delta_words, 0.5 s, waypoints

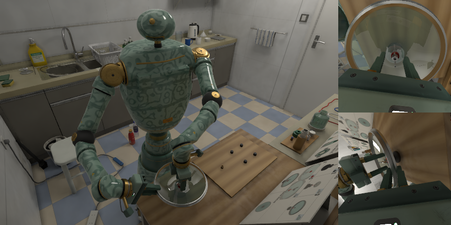R -58 690 468, 80 51 31, -46 86 -22, 15. L 44 698 510, 1 100 0, 25 0 -97, 50. Base. Camera 771, 0 56 83, 100 1 0

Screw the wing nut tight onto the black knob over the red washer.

R right 0 tipaway 0 close 14 L left 1 up 1 tipaway 0 close 50 B500500500
